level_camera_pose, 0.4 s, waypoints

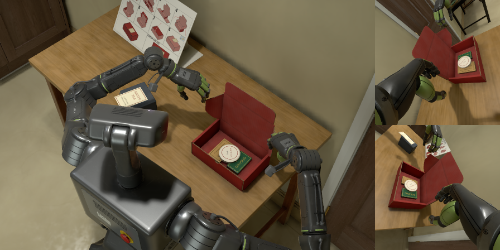R 279 1286 846, 4 97 23, -36 -20 91, 50, tips 15 15 125, 21 79 126, 4 80 125, -12 80 122, -27 82 109. L 10 1284 1091, 22 97 7, -95 19 27, 50, tips 15 -14 125, 21 -79 126, 4 -79 125, -12 -80 122, -27 -81 109. Base. Camera 1497, -1 80 60, 100 1 0
R570822461504597523464480591050t500500500i500500500m500500500r500500500l500500500 L502821523522597507405519527050t500500500i500500500m500500500r500500500l500500500 B500500500

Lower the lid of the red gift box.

R576823462468594515485479597050t500499500r500501500l500500501 L503822529517594469402520505051
